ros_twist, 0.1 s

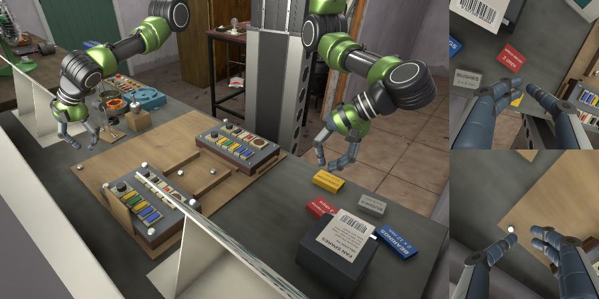R 629 -268 95, -2 0 -100, -65 76 1, 21, tips 0 -20 146, 12 18 147, -12 19 147. L 371 376 129, 18 -16 -97, 19 -96 20, 5, tips 0 12 146, 12 -10 147, -12 -10 147. Base. Camera 941 479 558, -66 -48 -59, -57 82 -3

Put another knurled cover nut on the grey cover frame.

right_twist: {linear: {x: 0.049, y: -0.033, z: -0.081}, angular: {x: -0.01, y: -0.01, z: 0.26}}
right_gripper: {position: 0.021}
right_thumb: {thumb_x: 0.000, thumb_y: 0.000, thumb_z: 0.000}
right_index: {index_x: 0.000, index_y: 0.000, index_z: 0.000}
right_middle: {middle_x: 0.000, middle_y: 0.000, middle_z: 0.000}
left_twist: {linear: {x: 0.001, y: -0.003, z: 0.001}, angular: {x: 0.00, y: 0.00, z: 0.00}}
left_gripper: {position: 0.005}
left_thumb: {thumb_x: 0.000, thumb_y: 0.000, thumb_z: 0.000}
left_index: {index_x: 0.000, index_y: 0.000, index_z: 0.000}
left_middle: {middle_x: 0.000, middle_y: 0.000, middle_z: 0.000}
cmd_vel: {linear: {x: 0.000, y: 0.000}, angular: {z: 0.00}}
